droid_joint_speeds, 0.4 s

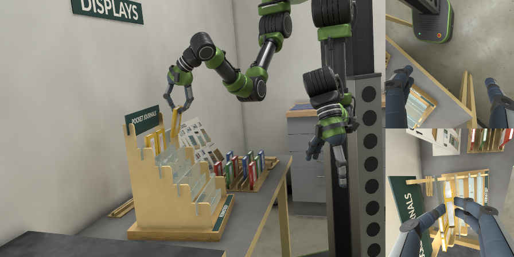R joints -41 42 85 -51 -99 -136, 617 83 384, 16 -19 -97, -87 44 -23, 9, tips 0 -13 145, 12 13 146, -12 14 146. L joints 49 -6 129 -16 -103 -145, 282 463 205, 0 -26 -97, -1 97 -26, 126, tips 0 75 145, 12 -74 147, -12 -74 147. Torso joints 662. Base. Camera 793 1304 504, -18 -97 -16, -97 20 -11

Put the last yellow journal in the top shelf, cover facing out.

[0.00, 0.01, -0.03, 0.00, 0.02, 0.02, 1.00, 0.000, 0.000, 0.000, 0.000, 0.000, 0.000, 0.000, 0.000, 0.000, 0.00, 0.00, 0.00, 0.00, 0.00, 0.00, 0.00, 0.000, 0.000, 0.000, 0.000, 0.000, 0.000, 0.000, 0.000, 0.000, 0.000, 0.000, 0.000, 0.000]
